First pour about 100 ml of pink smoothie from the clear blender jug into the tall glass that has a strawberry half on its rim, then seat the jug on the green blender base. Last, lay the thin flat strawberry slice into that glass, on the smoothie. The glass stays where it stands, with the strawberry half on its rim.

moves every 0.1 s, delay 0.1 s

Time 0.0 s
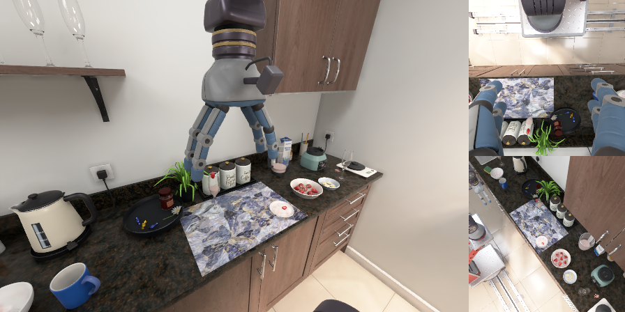C524 R498531314500600500414500448126t518426647i518574647m482574647r482426647e548483235

hold
B500497500
B500489500
B500479500
B500468500
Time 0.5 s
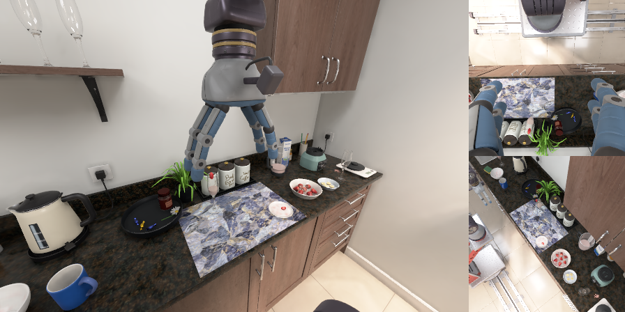C524 R498530314500600500414500448126t518426647i518574647m482574647r482426647e547483234

B500458500
B499450499
B499444499
B500439500
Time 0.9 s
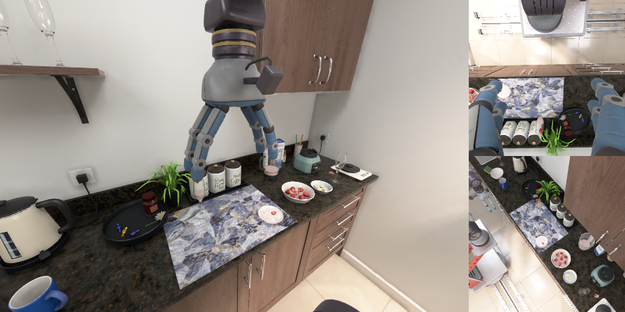C524 R498531314500600500414500448126t518426647i518574647m482574647r482426647e546483233

B500435500
B500433500
B500433499
B499435499
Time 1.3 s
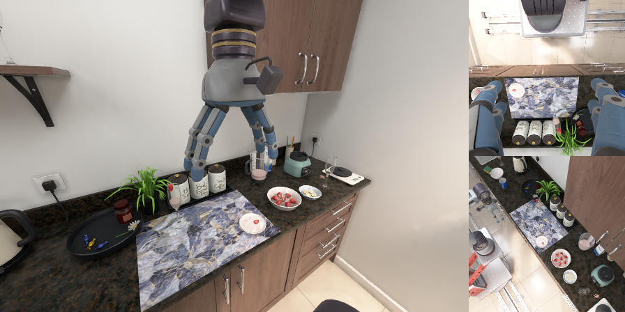C524 R498531314500600500414500448126t518426647i518574647m482574647r482426647e545483233

B500438500
B500443500
B499450500
B500459499
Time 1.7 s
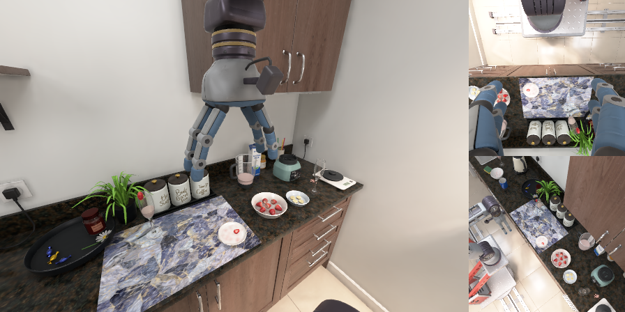C524 R498531314500600500414500448126t518426647i518574647m482574647r482426647e546483233

B501468500
B500478500
B499488500
hold
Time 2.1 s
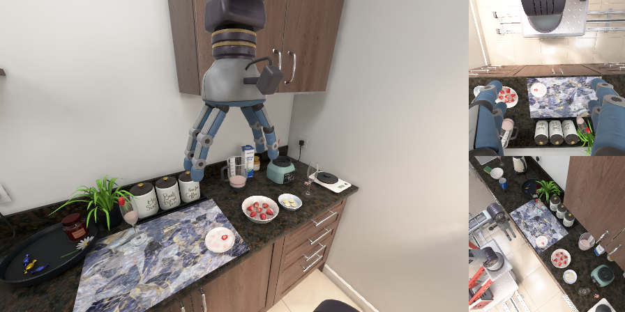C524 R498531314500600500414500448126t518426647i518574647m482574647r482426647e547483234

hold
hold
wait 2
Rt500498499i500502499m500502499r500498499
Rt500491495i500509495m500509495r500491495
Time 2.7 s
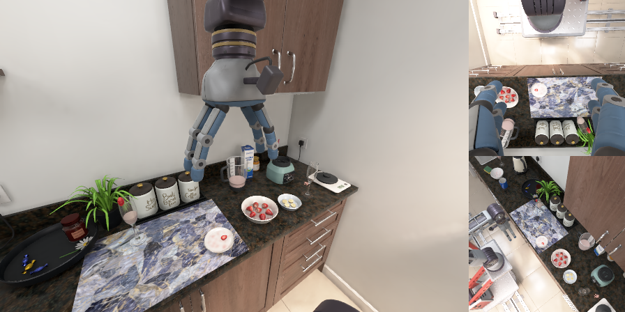C524 R498531314500600500414500448126t518426647i518574647m482574647r482426647e548483235

Rt500482488i500519489m500519489r500481489
Rt500477484i500524485m500524485r500476485
Rt500481485i500521486m500521486r500479486
Rt500490491
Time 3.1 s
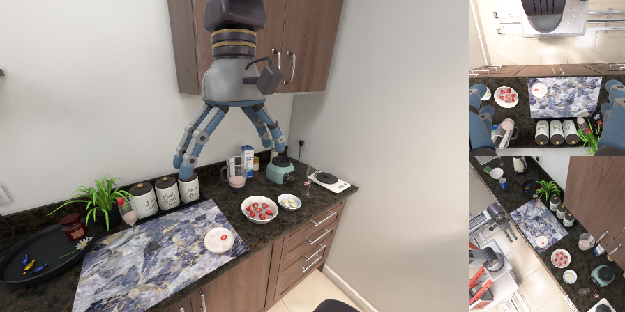C524 R498531314500600500414500448126t518405633i518594635m482594635r482406635e548483235

hold
hold
hold
R499505510502504500500t500503503i500496502m500496502r500504502
R497511521504508500500t500503502i500496503m500496503r500504503
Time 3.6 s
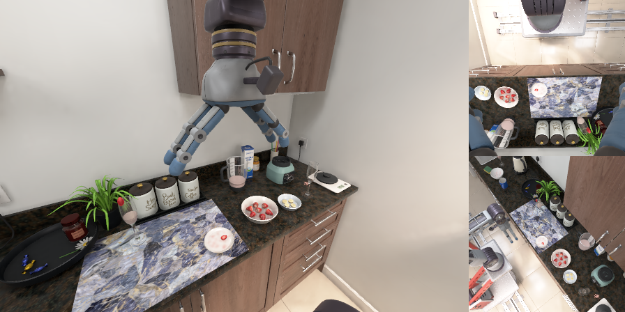C524 R498531314500600500414500448126t518399627i518602629m482602629r482398629e548483235

R496516530505510500500t500512508i500482512m500482512r500518512
R495518535507512501500t500502502i500499501m500499501r500501501
R494520540508514501500t500504503i500495503m500495503r500505503
R494522543509515500500t500497498i500505496m500505496r500495496
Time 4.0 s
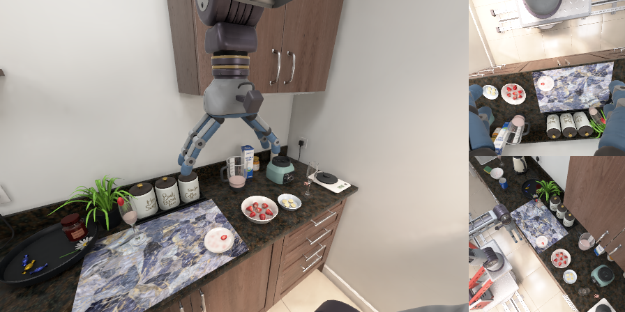C524 R496537326500600508408503461126t518407633i518591637m482591637r482409637e544481239

R494523545510516500500i500503497m500503497r500497497
R493523545510516501500
R493522545509516501500
R493523545509516501500
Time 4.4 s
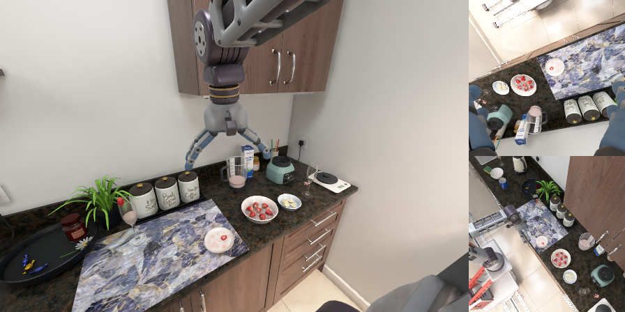C524 R493547346503598520401506485126t518405631i518596633m482596633r482404633e537478250

R494523545510516500500
R494523545510516500500
R493522546510516501500
R493522545510516501500
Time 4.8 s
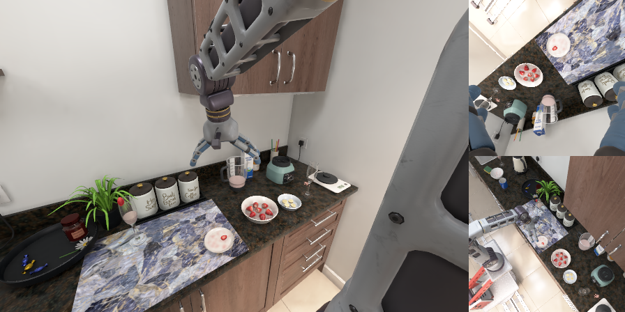C524 R491557366508595531401506509126t518405631i518596632m482596632r482404632e529477264

R492523546509515500500
R492523546509515499500
R493523546509515498500
R493522545509514498500
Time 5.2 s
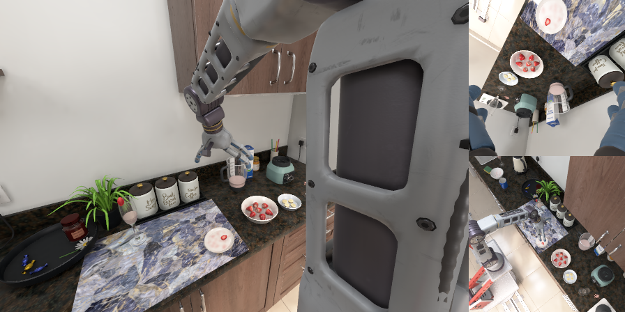C524 R488567386517590540406503533126t518405631i518596632m482596632r482404632e520479282

R492522546508513497500
R492522546508512495500
R492523547508512494500
R492522547508512494500
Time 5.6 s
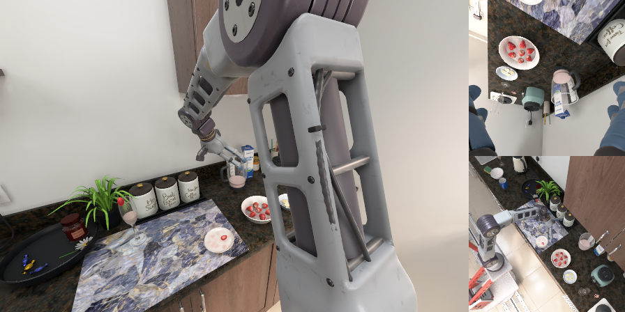C524 R485576406530584545414503552126t518405631i518596632m482596632r482404632e509486301

R492522547507511494500
R492522546507511494500
R492522546507512494500
R492522546508512494500
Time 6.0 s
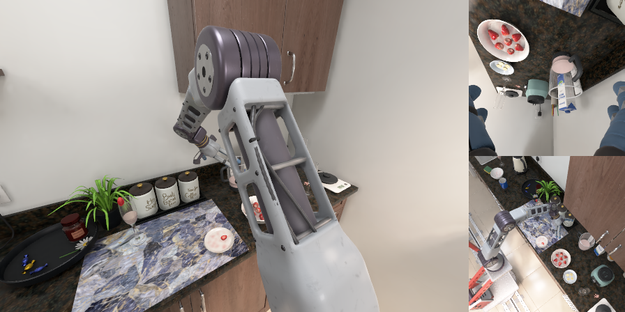C524 R482586426545576546425504566126t518405631i518596632m482596632r482404632e497500321

R493522545507511494500
R493520543507510495500
R494518538506508496500
R495515531505507496500
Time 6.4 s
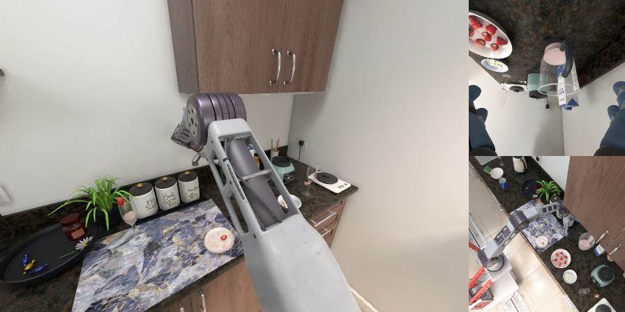C524 R479595445559568544439502579126t518405631i518596632m482596632r482404632e487522339

R496511524504506496500
R497509518503504497500
R498504510
R499501503501500500500
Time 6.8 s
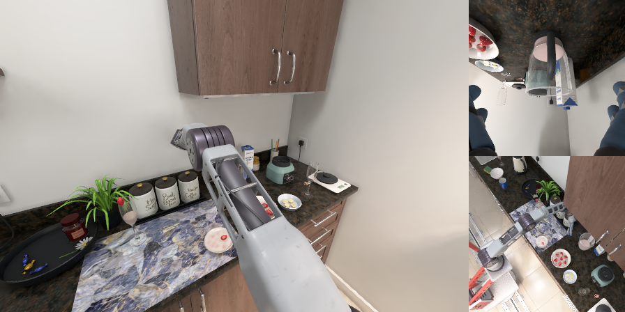C524 R478600456566562542446501584126t518405631i518596632m482596632r482404632e482541349

R500499500
hold
R501501501t500501501i500498501m500498501r500502501
R507503504500501500500t500504504i500494503m500494503r500506503
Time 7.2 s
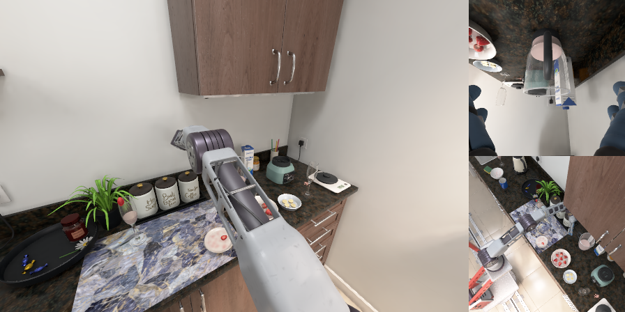C524 R478600457567562542446500584126t518405631i518596632m482596632r482404632e482543350

R513507509
R519510513500502500500t500504504i500495504m500495504r500505504
R523511515t500505504i500495504m500495504r500505504
R525514516500502500500t500505504
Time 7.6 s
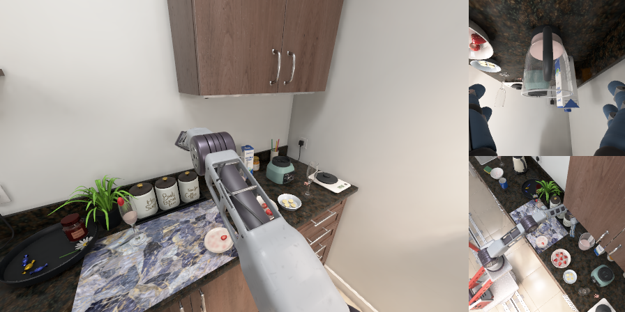C524 R483603460567562541448500585126t518409635i518591635m482591635r482409635e484546352

R525514515t500506504i500494504m500494504r500506504
R522516514500501500500t500506504i500495504m500495504r500505504
R520514512t500505503i500495503m500495503r500505503
R517515510t500504502i500495503m500495503r500505503
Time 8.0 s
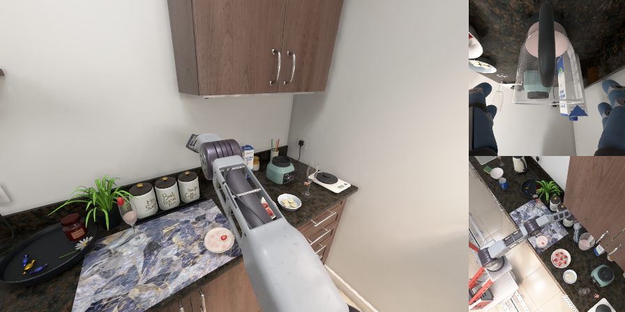C524 R494609467568562539450500587126t518415640i518585640m482585640r482415640e488553357

R515512508t500503502i500494503m500494503r500506503
R511511507t500503502
R507508505i500496503m500496503r500504503
R504503502t500503502i500497502m500497502r500503502
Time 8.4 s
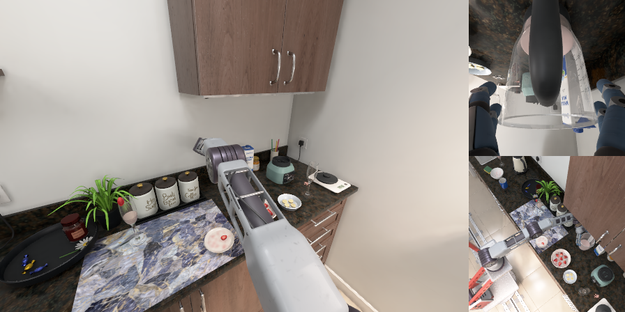C524 R500615471568562539450500587126t518420643i518579643m482579643r482421643e492557360

Rt500503502i500496502m500501499r500499499
Rt500504502i500494502
Rt500504502r500499499
Rm500501500
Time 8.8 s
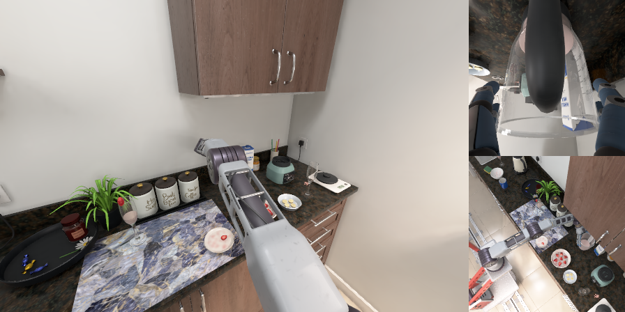C524 R501616471568562539450500587126t518423645i518575646m482581642r482420643e492558360

Rt500503500i500495500m500502499r500498499
Rt500502500i500495500
Rt500502500i500495500
Ri500500501
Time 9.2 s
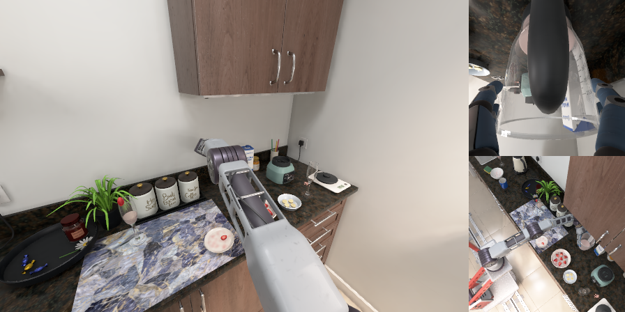C524 R501616471568562539450500587126t518427646i518570646m482583641r482419642e492558360

hold
Ri500500501r500499500
Rt500501500
Ri500500499
Ri500500499
Rt500503500i500501500
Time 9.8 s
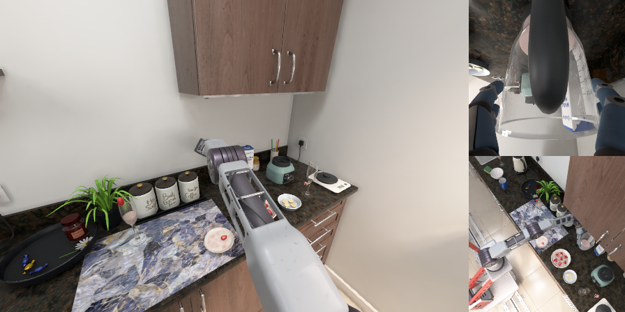C524 R501616471568562539450500587125t518429647i518570646m482583641r482417642e492558360

Rt500503500i500500501
Rt500503500i500500501
hold
Rt500501500
hold
Rt500501500
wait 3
Rt500512503i500477505m500479508r500523508
Rt500528504i500452504m500455510r500547510
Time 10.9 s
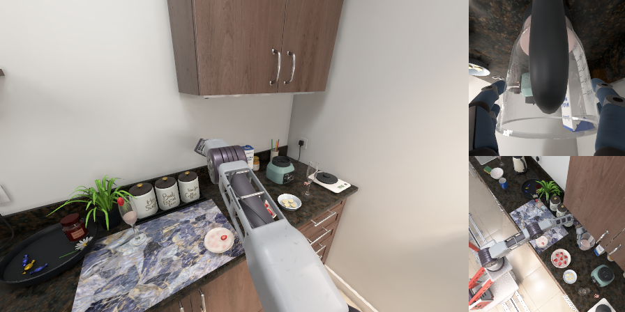C524 R501616471568562539450500587121t518434647i518571647m482583641r482418642e492558360

Rt500542501i500434496m500438506r500565504
Rt500543500i500434495m500446504r500555502
Rm500450504r500552502
Rr500551502
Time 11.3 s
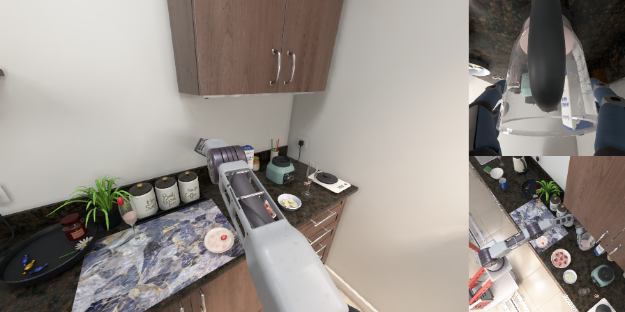C524 R501615471568562539450500587115t519436648i518567648m482572644r482432646e492558360

Ri500434494
R500500500
R500491500
R499481499
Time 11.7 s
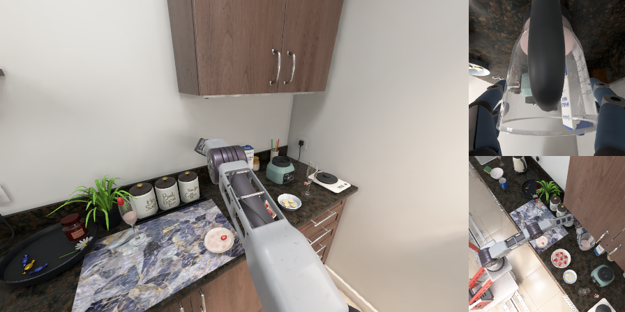C524 R501615471568562539450500587115t519436649i518567648m482572644r482432646e492558360

R494471492
R487468482500499501500
R479473469499498502500
R474480461498497503500
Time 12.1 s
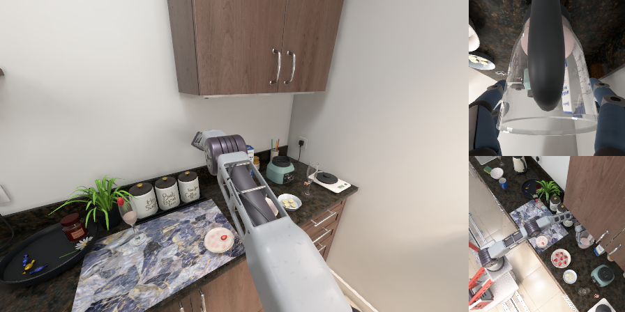C524 R498605466567563540449500586115t519436649i518567648m482572645r482432646e492548357

R472485457497497503500i500433494m500452504
R472485456498497503500
R471485455498497504500
R471485455497498504500
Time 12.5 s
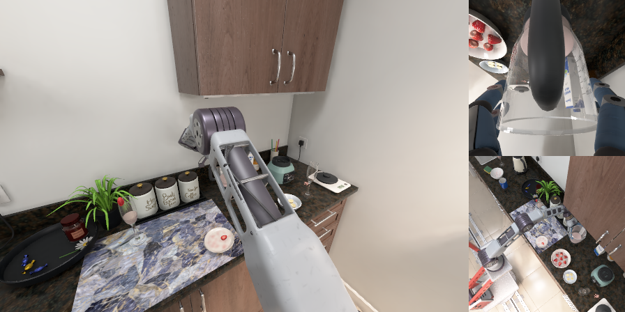C524 R485599448562566541445500583115t519436649i518567648m482572644r482432646e488528344

R471485456497498503500
R471485457497497503500
R471485457497497504500
R472485457497498504500
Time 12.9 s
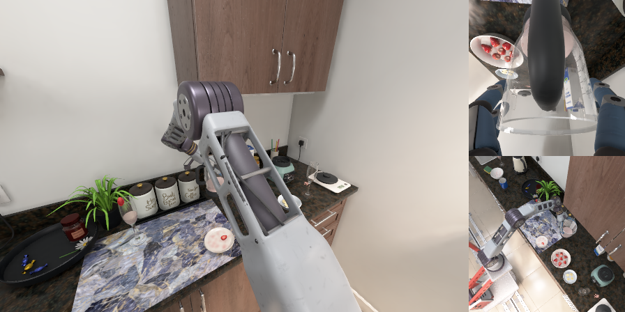C524 R473593429557571541441500581115t519436649i518567648m482571644r482432646e486514331

R472484457497498504500
R471484457496497504500
R471484457496497505500
R471484457496498505500t500543499i500432494m500453505
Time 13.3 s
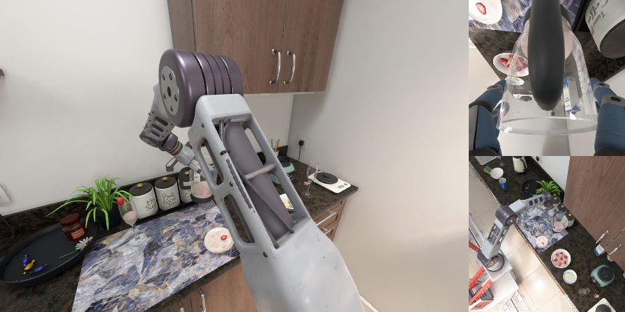C524 R460587410551576540437500578115t519436649i518567648m482571644r482432646e485504319

R472483457496498504500
R471484457496497504500
R471484457496497505500
R472484457496498505500
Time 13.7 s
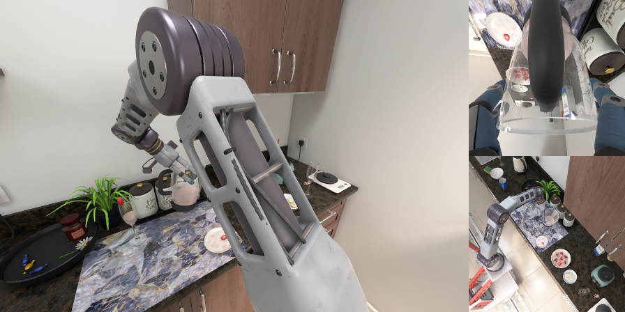C524 R447581391544581539434500575115t519436649i518567648m482571645r482432646e484498308

R472484457496498504500
R471484458495497504500
R470485458495497505500m500454504r500550502
R469485459495498505500
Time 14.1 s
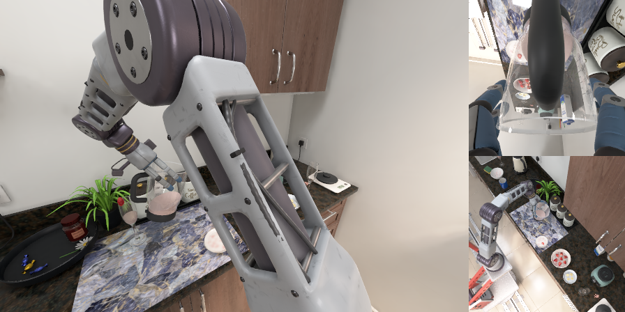C524 R435575373538585535431501572115t519436649i518567648m482571645r482432646e484494298

R466487462495498506500
R461490467493497507500
R457493472492497508500i500431493
R453497477491497508500
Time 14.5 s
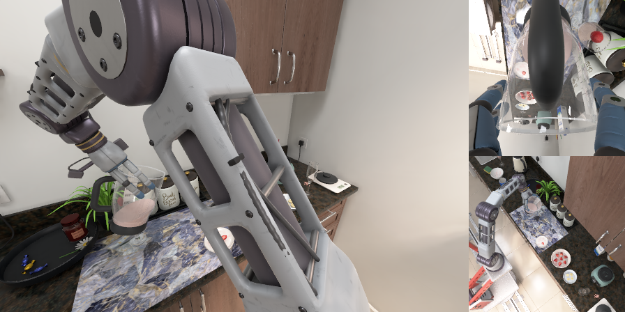C524 R419571357529591530428501569115t519436649i518567648m482571644r482432646e482493292

R451498480490498509500
R450499483490498510500m500455505
R450500484490498510500
R450501485489497509500
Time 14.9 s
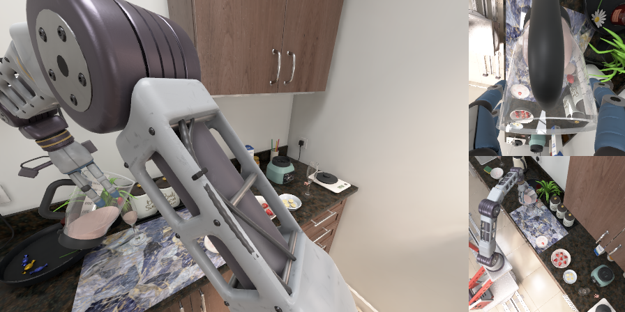C524 R397571347517597518425501567114t518436649i518567648m482571644r482432646e472499293

R451501485490497509500
R454500486490498510500
R460499487491498509500
R466500490493498507500
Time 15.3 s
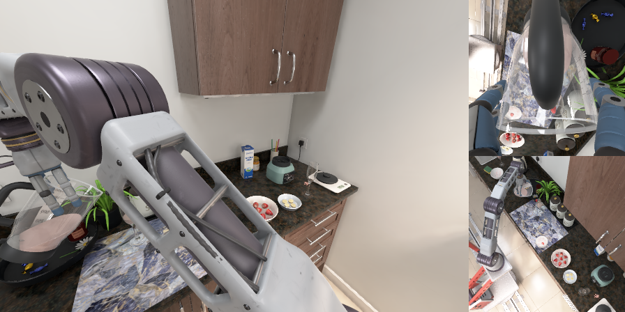C524 R377572340505600505423501564114t518436649i518567648m482572644r482432646e461509296

R474500492494499506500
R481499495495500505500
R490497498i500430493m500456505
hold
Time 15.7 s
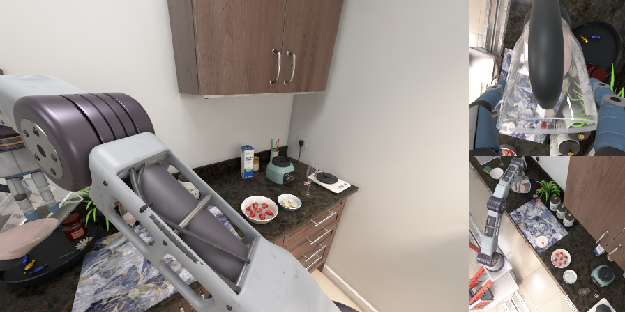C524 R366573337499600498422500563114t518436649i518567648m482572644r482432646e454518298

hold
hold
R507499507497500503500
R514500515495500504500
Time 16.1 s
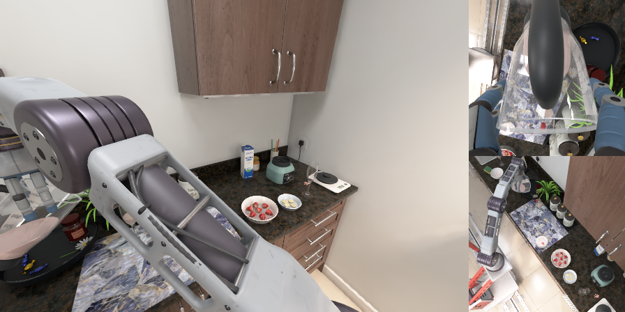C524 R366573337499600498422500562114t518436649i518567648m482572644r482432646e453519299

R520499523493500505500
R521501526493500506500
R525500529492500506500
R526501529492500506500
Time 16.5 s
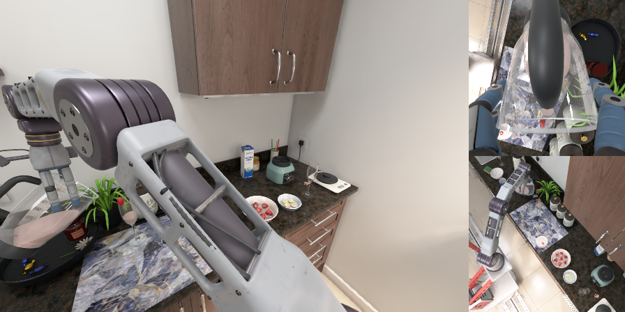C524 R374574347492599490422500562114t518436649i518567648m482572644r482432646e460514304

R524501528492500506500i500429492m500457505
R520500522492500506500
R514500517493500506500
R510499512493500506500
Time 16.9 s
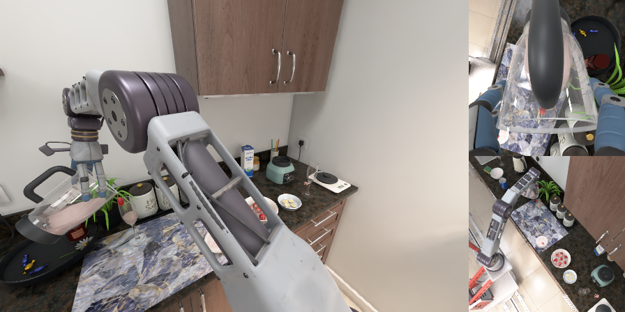C524 R384576357485597480422501562114t518436649i518567648m482572644r482432646e467511311

R507498508494500505500
R506499507494500504500
R504498504495500504500
R502498503496500504500
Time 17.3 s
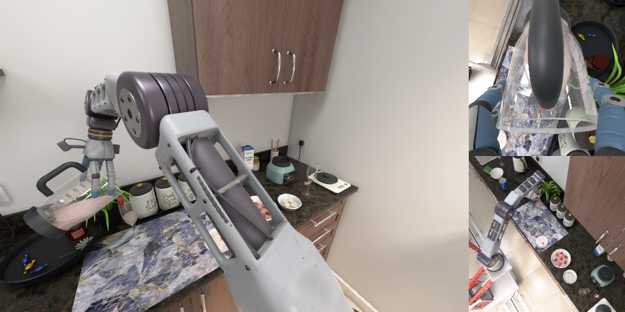C524 R386576361480594473422501562114t518436649i518567648m482572644r482432646e470511315

R501496501496500503500m500458505r500549503
R502496502496500503500
R502497501496500503500
R502496501496500503500
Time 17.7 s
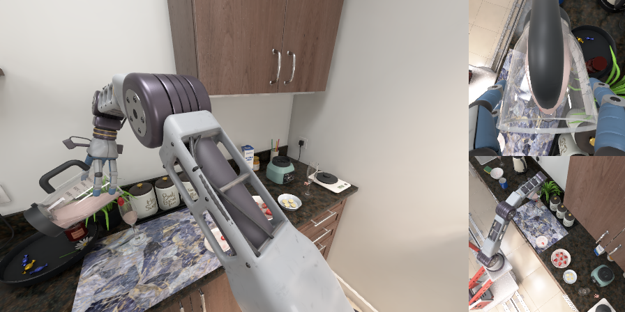C524 R387575361477592470421500562114t518436649i518567648m482572644r482432646e471512316

R501497502496500503500
R501497502496501503500
R502497501497501503500
R502497502497500503500
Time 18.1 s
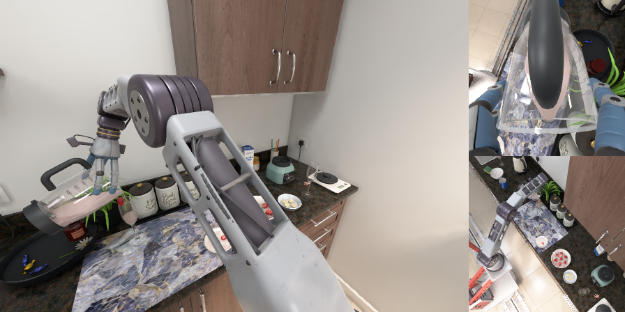C524 R387575362474591467422501562114t518436649i518567648m482572644r482432646e472512318

R502496502496500503500
R501497502496500503500
Rt500544498i500428491m500459505
hold
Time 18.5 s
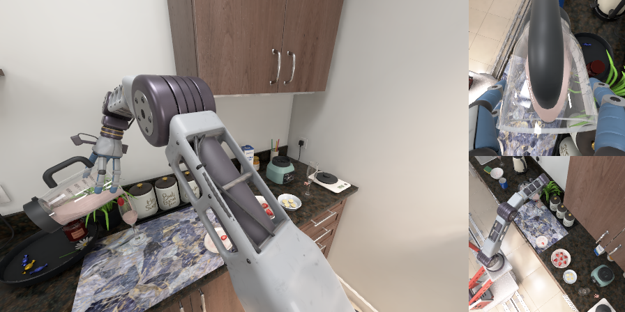C524 R388574363472589464422500562114t518436649i518567648m482572644r482432646e473512319

R501498500
Ri500429492
hold
hold
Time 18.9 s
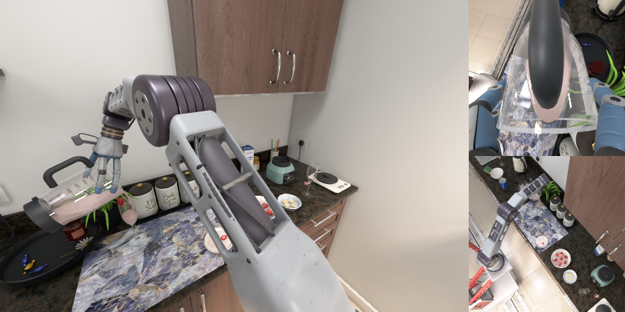C524 R388574363472589464422500562114t518437649i518567648m482572644r482432646e473512319

hold
hold
hold
hold
